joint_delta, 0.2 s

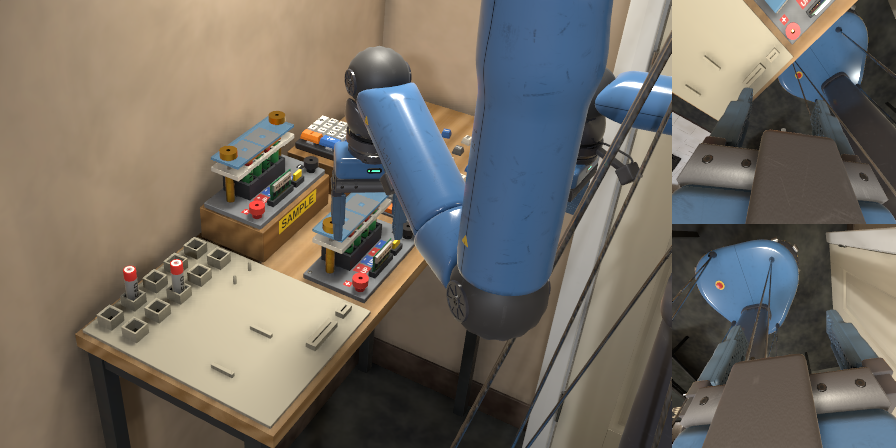R joints 1 -47 129 0 -82 -1, 151 -216 98, 0 0 -100, 0 -100 0, 94. L joints -33 -9 121 0 -111 -18, 322 57 172, 0 0 -100, -78 -63 0, 70. Torso joints 833. Base. Camera -169 864 876, 45 -67 -60, -82 -58 3

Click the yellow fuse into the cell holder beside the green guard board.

done
